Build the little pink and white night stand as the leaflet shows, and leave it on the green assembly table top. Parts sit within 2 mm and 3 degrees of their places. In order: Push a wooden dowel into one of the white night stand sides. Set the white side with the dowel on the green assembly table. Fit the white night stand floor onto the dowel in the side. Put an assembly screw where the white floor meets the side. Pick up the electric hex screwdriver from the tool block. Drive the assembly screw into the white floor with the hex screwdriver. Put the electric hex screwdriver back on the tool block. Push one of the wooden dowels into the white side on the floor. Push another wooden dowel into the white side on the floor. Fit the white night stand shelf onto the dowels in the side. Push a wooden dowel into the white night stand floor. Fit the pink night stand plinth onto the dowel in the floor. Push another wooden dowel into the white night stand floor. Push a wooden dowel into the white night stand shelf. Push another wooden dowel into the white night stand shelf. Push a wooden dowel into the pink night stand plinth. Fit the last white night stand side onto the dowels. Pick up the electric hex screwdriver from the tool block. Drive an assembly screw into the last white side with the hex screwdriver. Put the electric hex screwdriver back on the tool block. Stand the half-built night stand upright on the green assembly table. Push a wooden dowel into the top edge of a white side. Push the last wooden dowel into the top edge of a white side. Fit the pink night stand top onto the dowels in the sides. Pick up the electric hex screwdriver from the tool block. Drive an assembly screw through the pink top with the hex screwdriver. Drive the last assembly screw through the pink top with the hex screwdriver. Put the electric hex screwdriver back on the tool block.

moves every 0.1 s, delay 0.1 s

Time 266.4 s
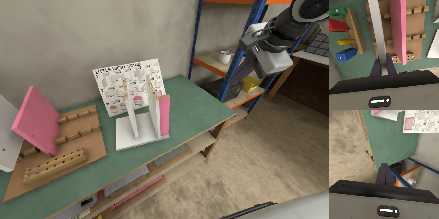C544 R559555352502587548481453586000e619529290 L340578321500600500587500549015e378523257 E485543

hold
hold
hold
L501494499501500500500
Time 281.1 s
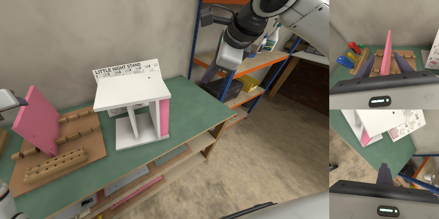C544 R533553352490588547533459585000e606526303 L355568328443557559574505567075e404593249 E485543

L459495464491505502500e466489477
L460496463491505502500e470489478
L461497463491505501500
L460500464491506500500
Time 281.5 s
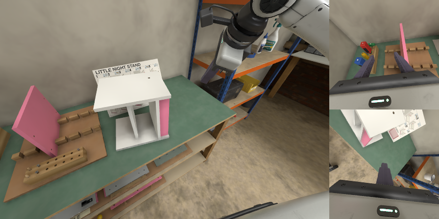C544 R533553352490588547533459585000e606526303 L337567312446564555579515559075e391588239 E485543

L458504467492506498500
L457511470493507496500
L457517475493507494500
L458524481494507491500
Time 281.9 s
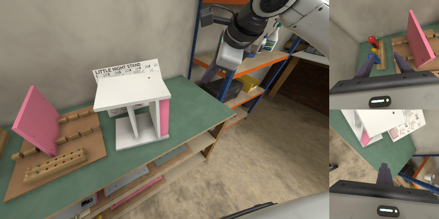C544 R533553352490588547533458585000e606526303 L316572298459574553587515547075e381581231 E485543

L460529487495508489500
L463532491495508488500
L466531493496506489500
L478521495498504493500
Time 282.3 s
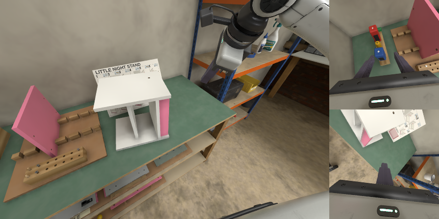C544 R533553352490588547533458585000e606526303 L301585293479583552593502536075e373569230 E485543

L491509498
hold
hold
L500501501499499500500
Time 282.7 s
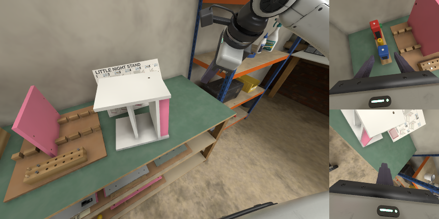C544 R533553352490588547533459585000e606526303 L299586293479583552594501535075e372567230 E485543

hold
L500500500500500500500
hold
hold
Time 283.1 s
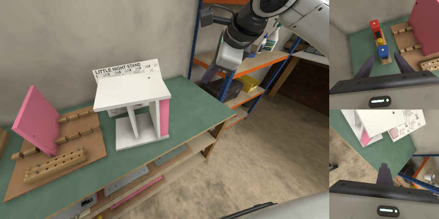C544 R533553352490588547533458585000e606526303 L299586293479583551593501536075e372567230 E485543

L499506504500499500500
L497513509500497499500
L495520513
L493524515500498500500
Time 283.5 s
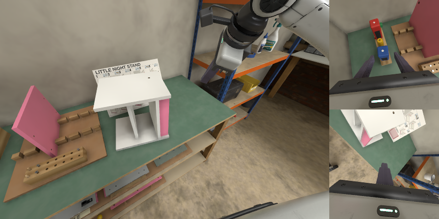C544 R533553352490588547533458585000e606526303 L298591297479584551592500538075e373567232 E485543

L493527516
L493526516
L494520512
L497512507
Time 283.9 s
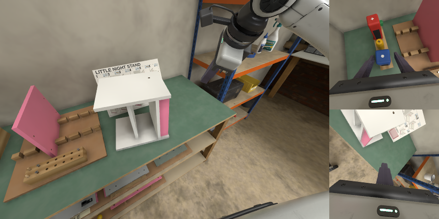C544 R533553352490588547533458585000e606526303 L295602303478584550592500539075e374567236 E485543

R500500500 L499505503
hold
hold
L500500500500500500460
L500500500500500500460
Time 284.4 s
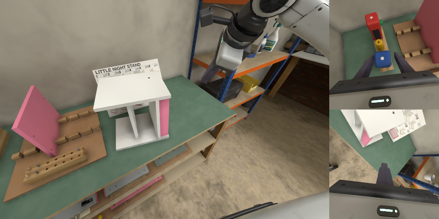C544 R533553352490588547533458585000e606526303 L295604304478584550592501539075e374567236 E485543

L500500500500500500460
L500500500500500500460
L500500499500500500460
L500500500500500500490
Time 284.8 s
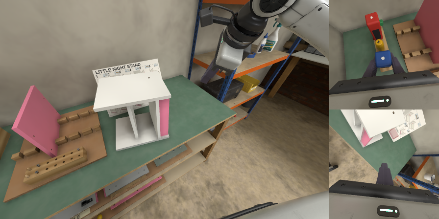C544 R533553352490588547533458585000e606526303 L295603304478583551592501539042e374567236 E485543

L500500500500500500490
L500500500500500500490
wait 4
L500481500
L500461500
L500450500
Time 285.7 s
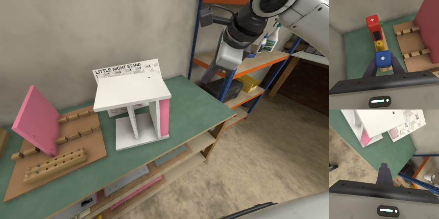C544 R533553352490588547533458585000e606526303 L295593304478584550592501539042e373564237 E485543

R501500500 L504453499500501500500
L519465500500507500500
L536477502500513500500
L548487503501517499500
